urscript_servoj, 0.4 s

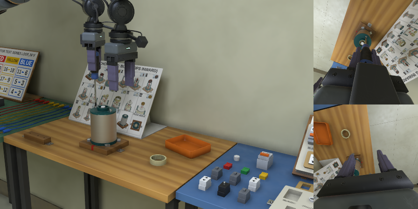R joints 111 58 -108 127 -83 9 46, 385 -274 289, 1 0 -100, -93 -37 -1, 62. L joints 129 1 -128 107 -45 29 -34, 420 -5 299, -1 0 -100, 74 67 0, 30. Torso joints 496. Base. Camera -109 -1184 514, 54 80 -27, 83 -56 1
servoj([1.9434, 1.0136, -1.8928, 2.2245, -1.4443, 0.1488, 0.8068]) # right
rq_move(86) # right
servoj([2.2593, 0.0119, -2.2258, 1.8596, -0.7805, 0.5055, -0.5907]) # left
rq_move(174) # left
set_torso([0.496])
set_base([0.000, 0.000, 0.0000])

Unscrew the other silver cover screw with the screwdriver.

servoj([2.3625, -0.0686, -2.3468, 1.8800, -0.5871, 0.5442, -1.4634]) # left
rq_move(254) # left
set_base([0.000, 0.000, -0.0001])
